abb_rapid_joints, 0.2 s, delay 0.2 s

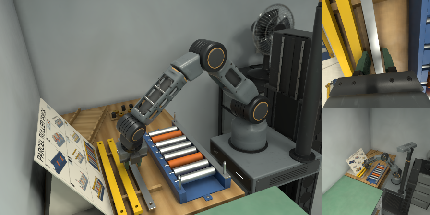R joints -8 34 93 -26 59 -68, 550 -5 35, 0 -38 -93, -100 0 0, 33. Torso joints 398. Base. Camera 691 813 616, -28 -86 -42, -94 34 -8
MoveAbsJ [-7.7,33.6,93.4,-25.9,58.7,-67.6], vmax, fine, tool0;
g_MoveTo 33.1;
Set_torso [398.1];
Set_base [0.0,0.0,0.0];

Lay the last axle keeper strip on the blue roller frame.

g_MoveTo 0.0;
